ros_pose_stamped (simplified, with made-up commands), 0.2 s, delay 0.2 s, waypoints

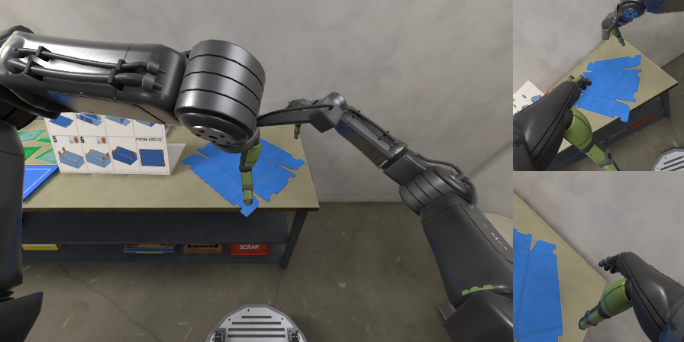R 722 -135 145, 36 11 -92, 88 27 38, 96, tips 15 -12 123, 21 106 124, 4 106 125, -13 107 122, -28 104 102. L 361 14 256, 0 0 -100, -100 0 0, 96, tips 16 36 107, 21 -129 108, 4 -130 109, -13 -127 107, -30 -121 88. Base. Head 0 46. Camera 104 -1 519, 70 0 -72, 0 -100 0
right_pose: {position: {x: 0.7222, y: -0.1348, z: 0.1450}, orientation: {x: 0.582, y: 0.790, z: 0.156, w: 0.115}}
right_gripper: {position: 0.0960}
right_thumb: {thumb_x: 0.0150, thumb_y: -0.0121, thumb_z: 0.1231}
right_index: {index_x: 0.0211, index_y: 0.1057, index_z: 0.1242}
right_middle: {middle_x: 0.0040, middle_y: 0.1063, middle_z: 0.1253}
right_ring: {ring_x: -0.0125, ring_y: 0.1067, ring_z: 0.1216}
right_little: {little_x: -0.0282, little_y: 0.1044, little_z: 0.1022}
left_pose: {position: {x: 0.3608, y: 0.0136, z: 0.2555}, orientation: {x: 0.707, y: -0.707, z: -0.001, w: 0.001}}
left_gripper: {position: 0.0960}
left_thumb: {thumb_x: 0.0155, thumb_y: 0.0356, thumb_z: 0.1071}
left_index: {index_x: 0.0211, index_y: -0.1292, index_z: 0.1076}
left_middle: {middle_x: 0.0039, middle_y: -0.1296, middle_z: 0.1089}
left_ring: {ring_x: -0.0127, ring_y: -0.1273, ring_z: 0.1072}
left_little: {little_x: -0.0296, little_y: -0.1214, little_z: 0.0879}
base: {forward: 0.0000, left: 0.0000, turn_left: 0.000}
head: {pan: -0.001, tilt: 0.800}

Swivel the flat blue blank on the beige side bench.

right_pose: {position: {x: 0.7225, y: -0.1356, z: 0.1069}, orientation: {x: 0.581, y: 0.789, z: 0.159, w: 0.118}}
right_thumb: {thumb_x: 0.0149, thumb_y: -0.0120, thumb_z: 0.1231}
right_ring: {ring_x: -0.0126, ring_y: 0.1067, ring_z: 0.1216}
left_pose: {position: {x: 0.3958, y: 0.0292, z: 0.2425}, orientation: {x: 0.707, y: -0.707, z: 0.000, w: 0.000}}
left_thumb: {thumb_x: 0.0155, thumb_y: 0.0368, thumb_z: 0.1064}
left_index: {index_x: 0.0210, index_y: -0.1297, index_z: 0.1072}
left_middle: {middle_x: 0.0039, middle_y: -0.1305, middle_z: 0.1080}
left_ring: {ring_x: -0.0126, ring_y: -0.1308, ring_z: 0.1042}
left_little: {little_x: -0.0305, little_y: -0.1249, little_z: 0.0834}
base: {forward: -0.0004, left: 0.0006, turn_left: 0.000}
